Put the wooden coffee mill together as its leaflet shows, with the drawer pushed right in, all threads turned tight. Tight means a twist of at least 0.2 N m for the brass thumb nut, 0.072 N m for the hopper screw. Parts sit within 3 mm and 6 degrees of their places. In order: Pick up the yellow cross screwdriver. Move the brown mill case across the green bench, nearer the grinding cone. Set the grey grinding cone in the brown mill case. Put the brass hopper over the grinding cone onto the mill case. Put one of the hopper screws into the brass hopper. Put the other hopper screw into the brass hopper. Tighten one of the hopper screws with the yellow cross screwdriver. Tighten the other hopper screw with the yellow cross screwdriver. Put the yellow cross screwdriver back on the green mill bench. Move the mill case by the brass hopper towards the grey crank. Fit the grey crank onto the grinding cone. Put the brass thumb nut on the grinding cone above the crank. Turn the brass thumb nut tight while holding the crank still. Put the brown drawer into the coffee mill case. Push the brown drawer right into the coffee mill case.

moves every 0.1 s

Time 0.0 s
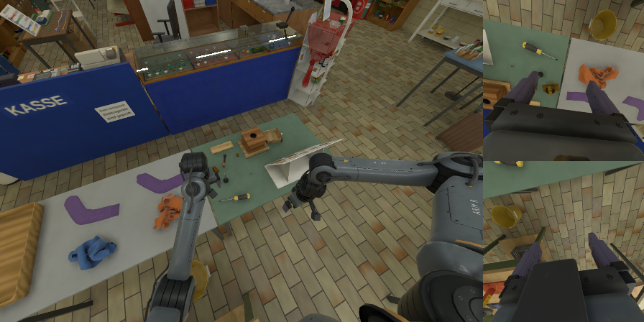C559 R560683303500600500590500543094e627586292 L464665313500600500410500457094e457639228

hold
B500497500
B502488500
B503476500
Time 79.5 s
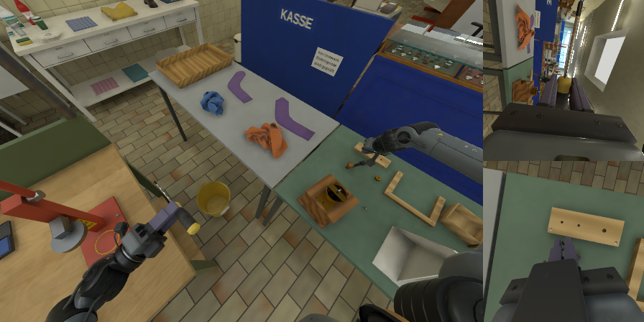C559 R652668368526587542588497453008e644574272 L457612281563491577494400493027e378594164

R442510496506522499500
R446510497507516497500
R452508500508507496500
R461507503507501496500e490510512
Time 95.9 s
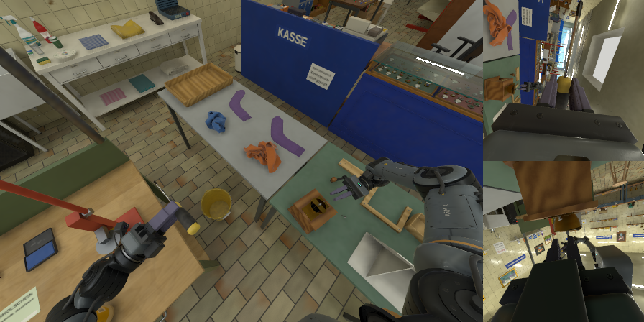C559 R604680312409526466535500406017e628595288 L457612281563491577494400494027e378593164

R500486500e498486500 L500485500e500484500
R500481500e498482501 L500481500e500479500
R500477500e501477500 L500477500e500479500
R500474500e504474499 L500474500e499478499
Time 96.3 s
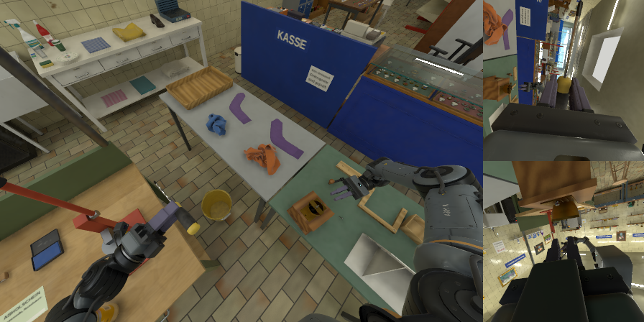C559 R604679312409526466535500406017e628595288 L457611281563491577494400493027e378593164

R500478500e502478499 L500478500e500480500
R500481500e500481500 L500481500e500481500
R500481500e500481500 L500481500e500481500
R500480500e500480500 L500480500e500481500
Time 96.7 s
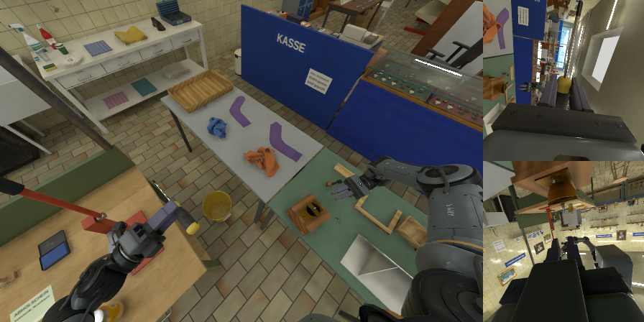C559 R604678312409526466535500406017e628594288 L457610281563491577494400493027e378592163

R500481500e499481500 L501481500e500481500
R500481500e499481500 L500480500e500480500
R499480500e500481500 L500480500e500480500
R499481500e500482500 L500481500e500481500
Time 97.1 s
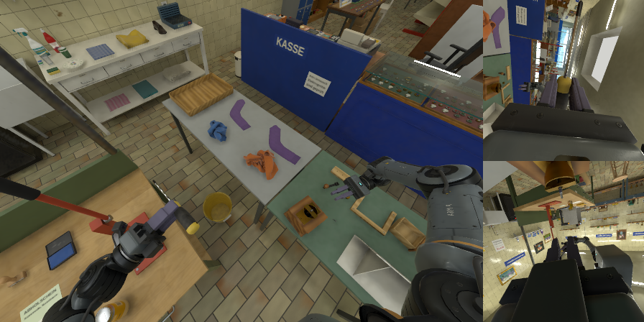C559 R604678312409526467535500406017e628593288 L457611281563491577494400494027e378592163

R500482500e500482500 L500481500e500481500
R500482500e499482500 L500482500e500481500
R500480500e500480500 L500480500e500480500
R500480500e500480500 L500480500e500480500
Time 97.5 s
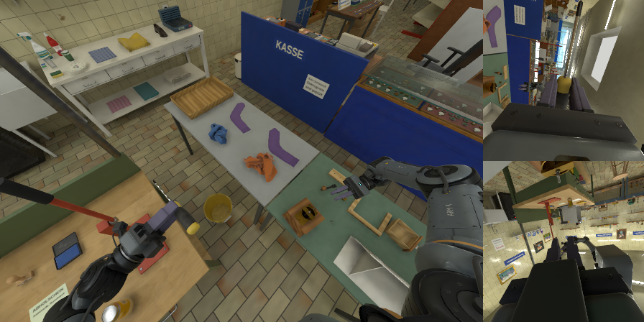C559 R604678312409526466535500406017e628594288 L457611280563491577494400494027e378593163

R501480500e500481500 L500480500e500480500
R500481500e499482500 L500481500e500481500
R500485501e497485501 L500485500e501483501
R500491500e497491501 L500491500e501487501
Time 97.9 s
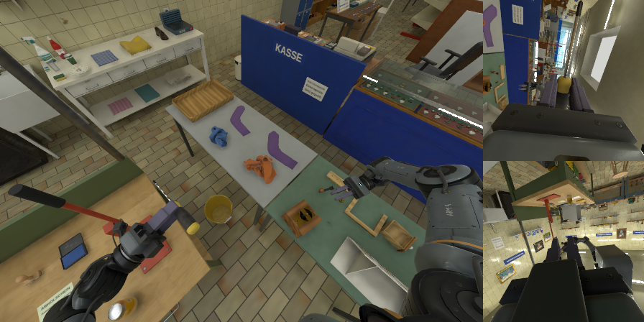C559 R604679312409526467535500406017e628594288 L457611280563491577494400494027e378592164

R500496499 L500496500
R500499500
hold
hold
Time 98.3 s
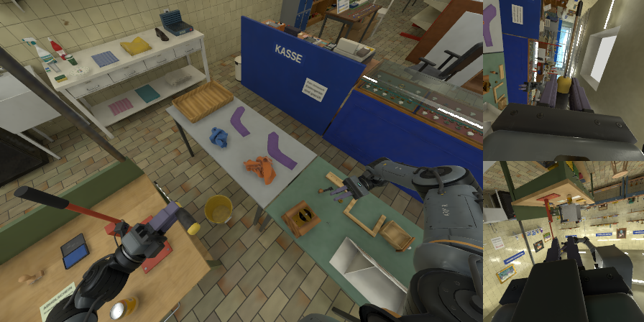C559 R604680312409526466535500406017e627596288 L457612280563491577494400494027e378593164

hold
R502507497506496498503
R505516495514491495500
R507524493520487493500e499496503
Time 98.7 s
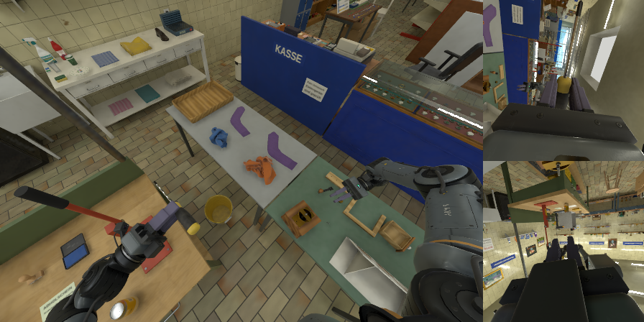C559 R606685310414535463543512411017e628595288 L457612280563491577494400494027e378593164

R510529492524484492500
R511532492526481492500
R512532493527480493500
R512532494527480493500
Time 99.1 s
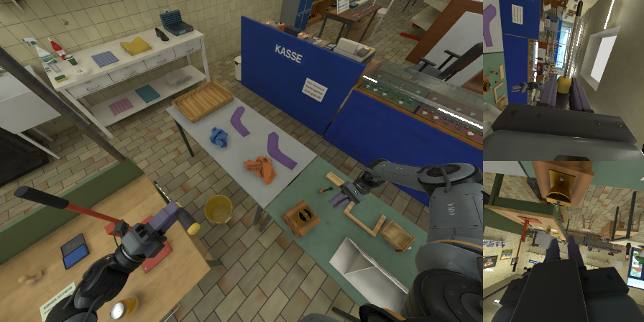C559 R611699307431559459569537438020e629593288 L457612280563491577494400494027e378593164

R513531495526480493500
R514531496525479493500
R514532497524478494500
R514532497524477494500
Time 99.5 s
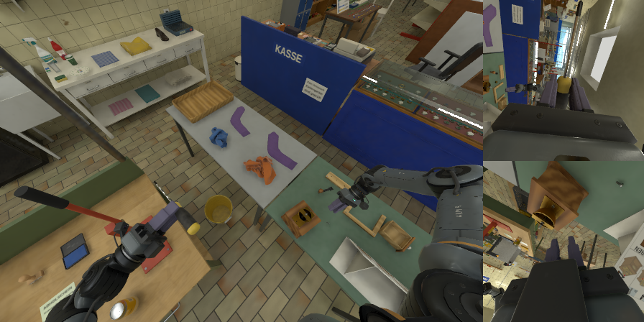C559 R617713305449579466586547481020e631591286 L457612280563491577494400494027e378593164

R515532497524476493500
R516533497523476493500
R516533497522476493500
R515534496521475493500e501511494
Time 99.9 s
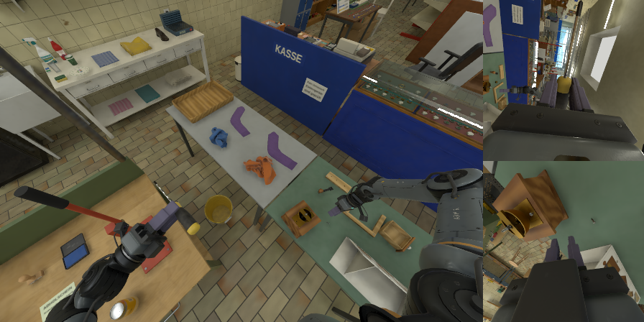C559 R624728304468593481588537530020e632592284 L457612280563491577494400494027e378593164

R516535495520475492500
R517535494519476491500
R517533494517477490500
R514529494513481491500
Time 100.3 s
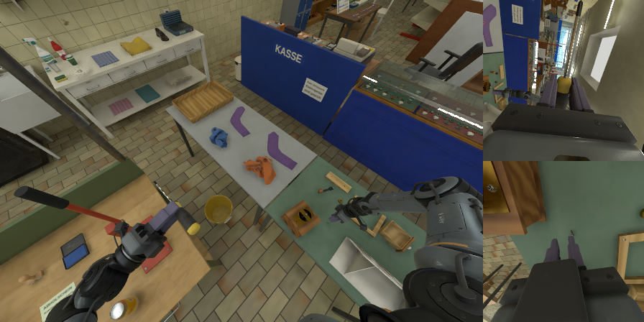C559 R631743301485599498573513567020e631600282 L457612280563491577494400494027e378593164

R511524494510485493500
R509518496508489494500
R506511497505493496500
R502505499502497498500
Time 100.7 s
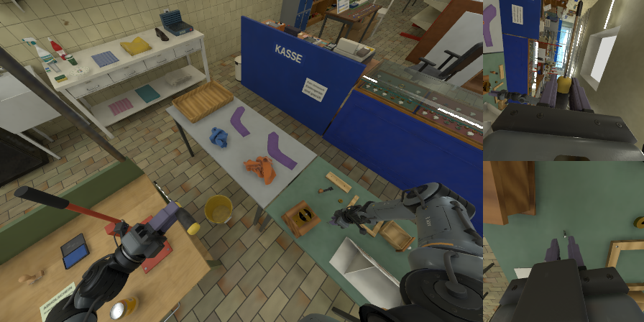C559 R634750300491599506563501578020e628607281 L457612280563491577494400494027e378593164

hold
R500500500
hold
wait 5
R504510498
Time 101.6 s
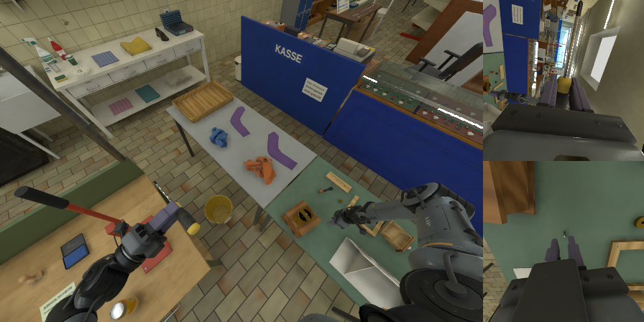C559 R634750300492599506563500578020e628607281 L457612280563491577494400494027e378593164

R508520495501501500500
R508523492
R507520494500501499500
R504516498
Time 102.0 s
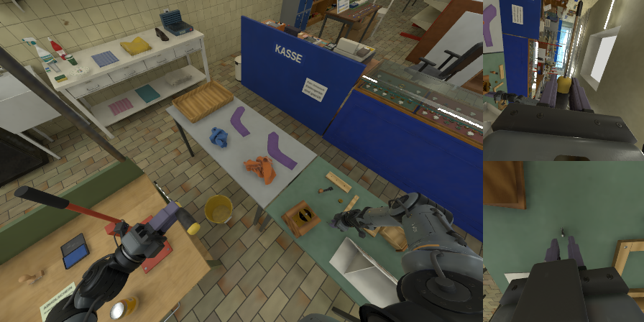C559 R638759297492599507564500577020e623618277 L457612280563491577494400494027e378593164

R502514499500501500500
R501512499
R500509500
R500505501
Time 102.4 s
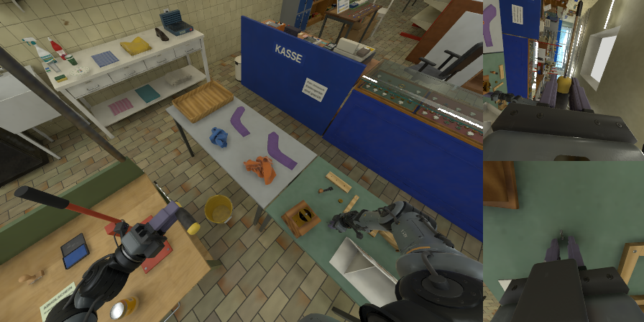C559 R638765297492599507565500576020e619625274 L457612280563491577494400494027e378593164

hold
hold
R499500500500500500480
hold
hold
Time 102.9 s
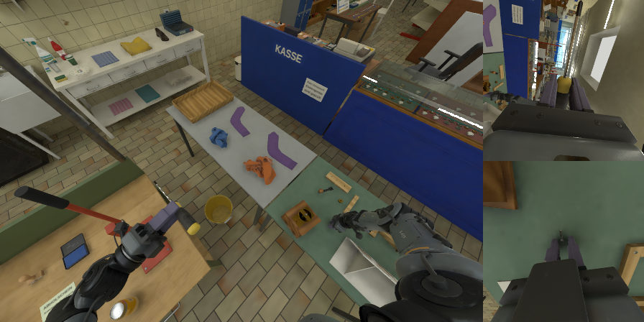C559 R638765297492599507565500576020e619626273 L457612280563491577494400494027e378593164

hold
hold
hold
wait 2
R500488500
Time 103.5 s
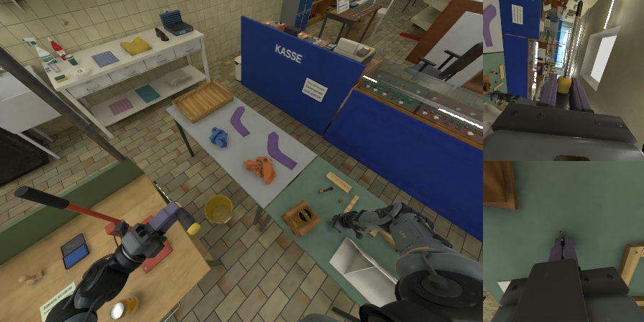C559 R638765297492599507565500576008e619626273 L457612280563491577494400494027e378593164

R500476501
R504467503
R505464503
R511467510
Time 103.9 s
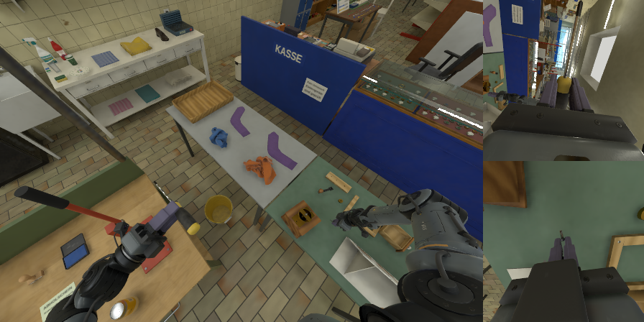C559 R639754298492599507565500576008e628609279 L457612280563491577494400493027e378593164

R518473517
R519480518
R517484516
R512489512
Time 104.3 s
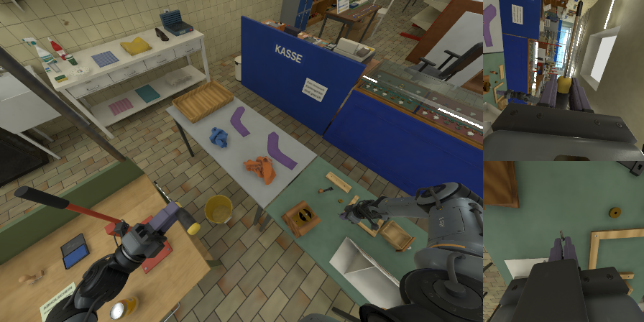C559 R647742305492599507565500576008e632602279 L457612280563491577494400494027e378593164

R508493508
R504497503
hold
R500500500
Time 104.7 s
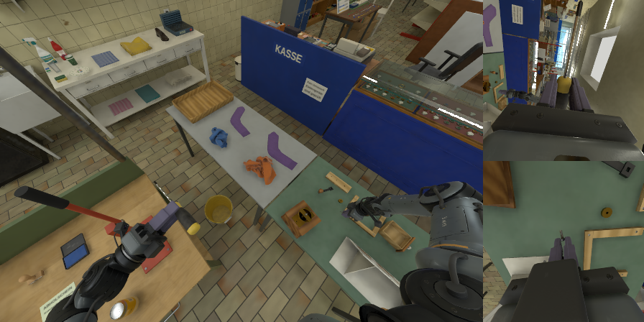C559 R649740307492599507565500576008e633601279 L457612280563491577494400494027e378593164

hold
B500500499
B500500489
B500500472
B500501456
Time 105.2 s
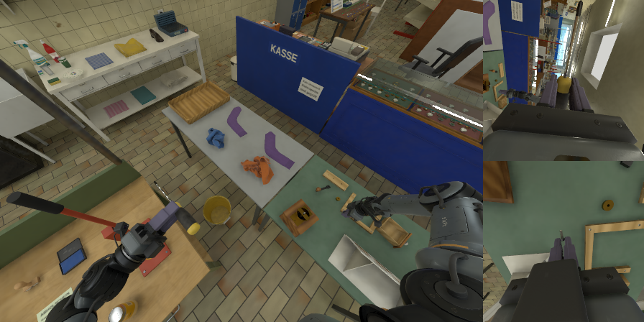C559 R649740307492599507565500576008e633601279 L457612280563491577494400493027e378593164

B500501448
B500501449
B500500459
B500500475
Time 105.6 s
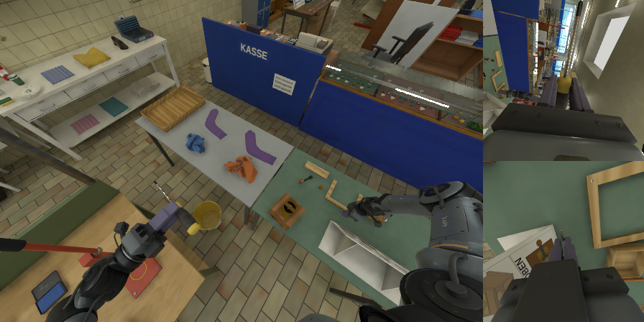C559 R649740307492599507565500576008e634601278 L457612281563491577494400493027e377593166

hold
hold
hold
hold
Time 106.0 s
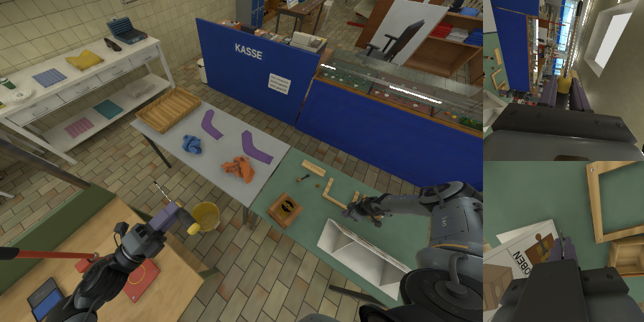C559 R649740307492599507565500576008e633601279 L457612280563491577494400494027e378593164

hold
R493496506505494498500
R485491513510488496500
R477487518514483493500
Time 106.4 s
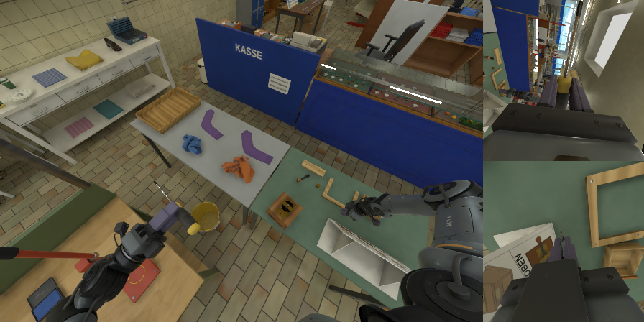C559 R646738310494599514557492582008e634598279 L457612280563491577494400493027e378593164

R470483522517479492500
R465481522519477490500
R464481520520477489500
R461480517520478488500
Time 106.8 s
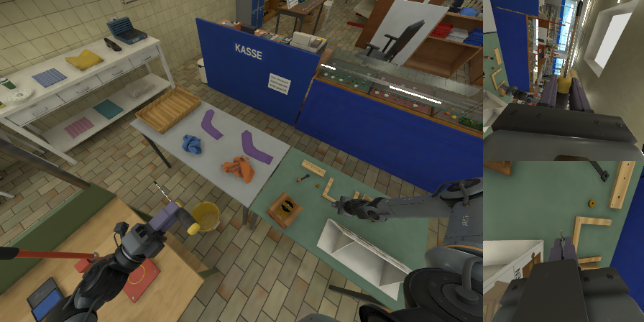C559 R631730319499592540524462589008e637592278 L457612280563491577494400493027e378593164

R459480515520478487500
R457480513521479486500
R454480510521479485500
R452481506520480483500e489525502
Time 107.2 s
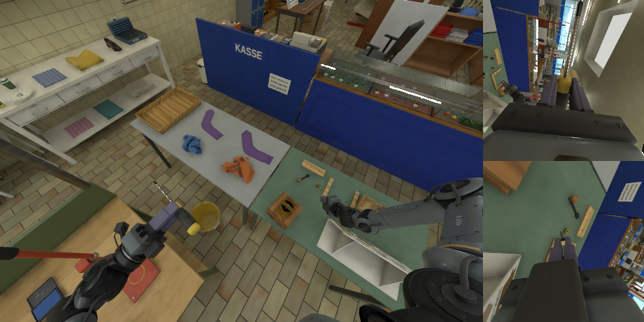C559 R612721325500575566485435574008e635595279 L457612280563491577494400494027e378593164

R452481503519481481500
R451483498519483480500
R452484497518484480500e475544498
R463489494513489483500e481538491
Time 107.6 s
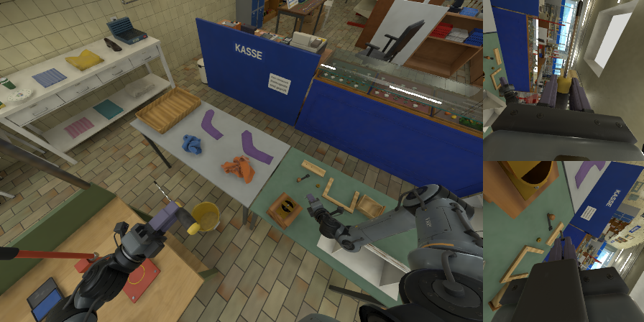C559 R593714325499557582452428550008e627610280 L457612281563491577494400493027e378593164

R476494494509493487500e484529493
R480496496507494490500
R479496495506495490500e486522492
R478496494506496490500e495524477
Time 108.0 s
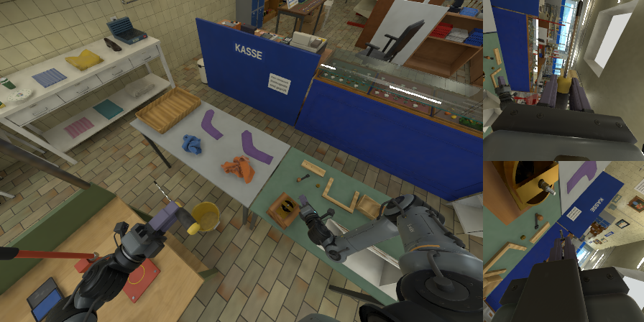C559 R581710322500546589433434534008e621621277 L457612281563491577494400494027e378593164

R478497492506496489500e502528461
R479498490505496486500e500530453
R478498489505497485500e494530452
R478497489505498485500e487529454
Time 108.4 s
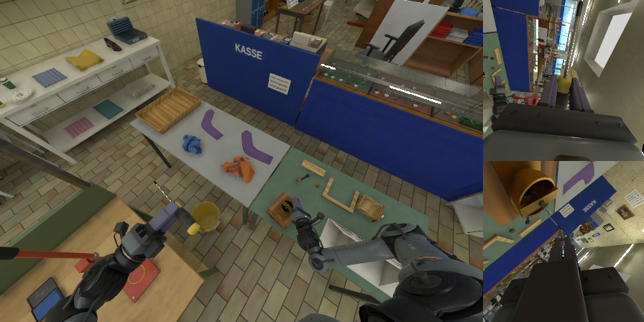C559 R572709318503539592420446525008e620633258 L457612280563491577494400494027e378593164

R475500484504500481500e475534445
R472504477502503474500e456540430
R474510473500507472500e440537428
R479515475499509473500e428528438
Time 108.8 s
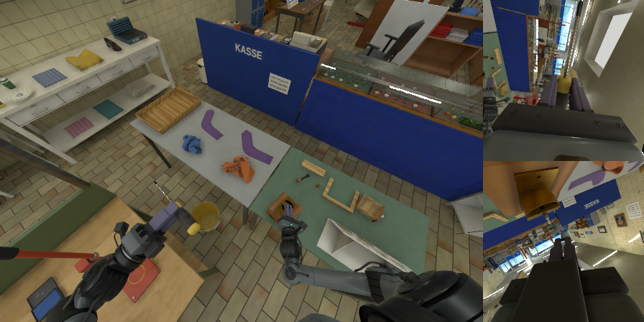C559 R561710310517532593407474525008e603649230 L457612280563491577494400494027e378593164

R487520485499507479500e434517459
R495525498499504488500e450509480
R501523506499502495500e468505494
R502517507e483503500
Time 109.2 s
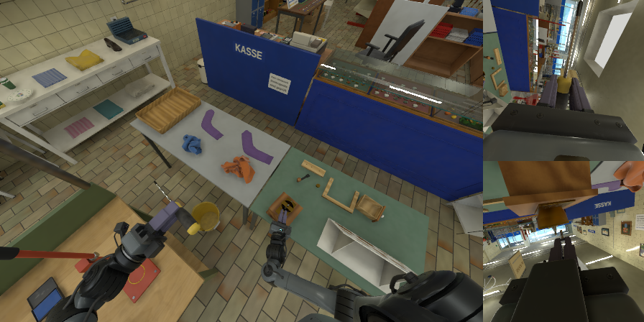C559 R556721306533526591406500535008e580654218 L457612280563491577494400493027e378593164

R501510505e492501501
Re497500501
hold
hold
hold
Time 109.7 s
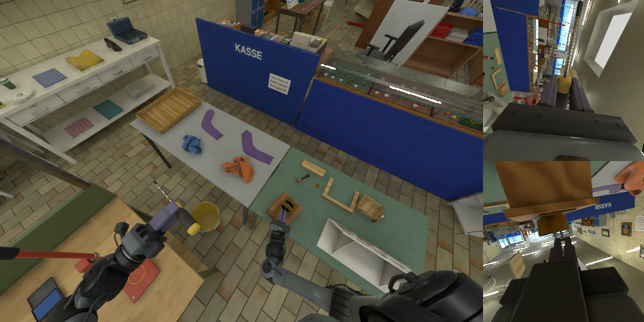C559 R557724307533526591406500535008e578654218 L457612280563491577494400494027e378593164

hold
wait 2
R500507500500500499500e492501499
R500514500e483502498
R499514499e483501499
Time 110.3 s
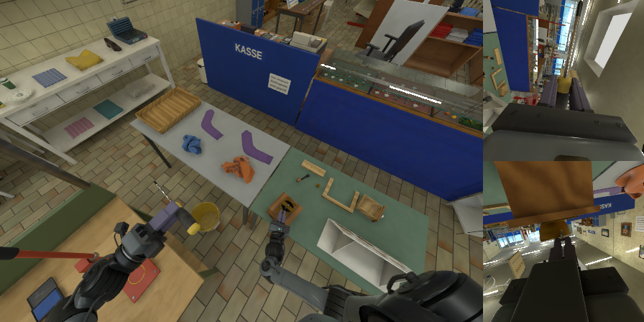C559 R557726307534525591406500535008e574655218 L457612280563491577494400494027e378593164

R499511499e488500500
R500506500e493501500
hold
hold
R500500500
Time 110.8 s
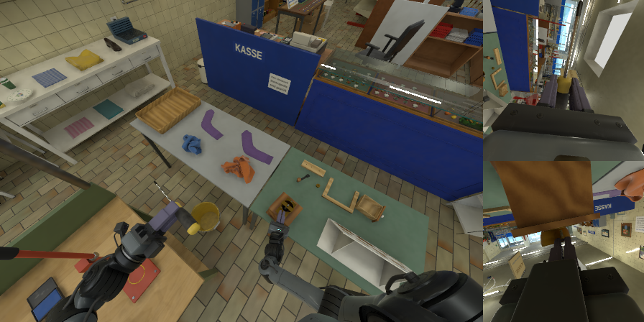C559 R557729307534526591406500535008e571655218 L457612280563491577494400494027e378593164

hold
R500503500
R500505500
R500505500
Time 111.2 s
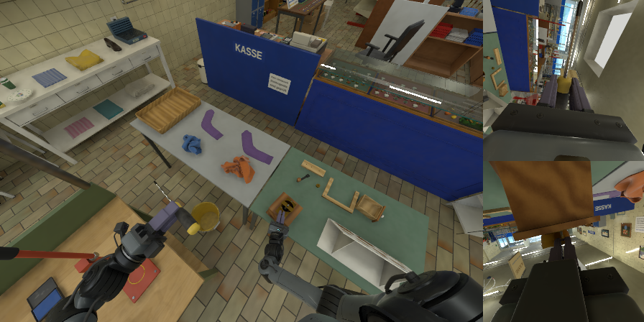C559 R556731307533526591406500535008e570655219 L457612280563491577494400494027e378593164

R500505500
R500506500
R500506500
R500505500
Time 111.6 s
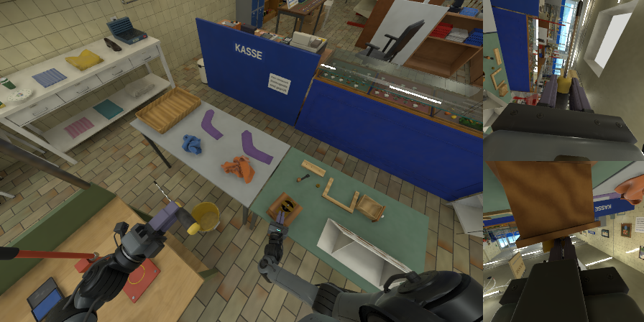C559 R557733307534526591406500535008e567655220 L457612280563491577494400494027e378593164

R500503500
hold
R500501500
hold
R500501500499500501510
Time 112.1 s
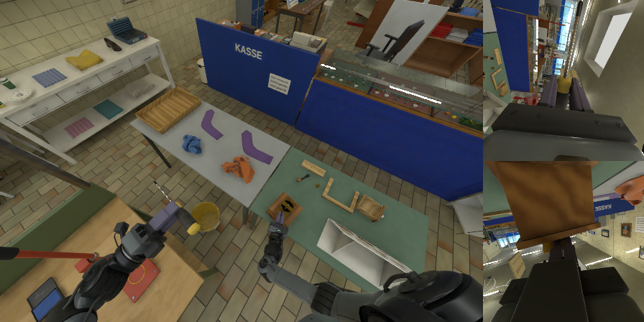C559 R557734307534525591406500535008e566655221 L457612280563491577494400493027e378593164

R500501500499500501509
R500501500500500500500
hold
hold
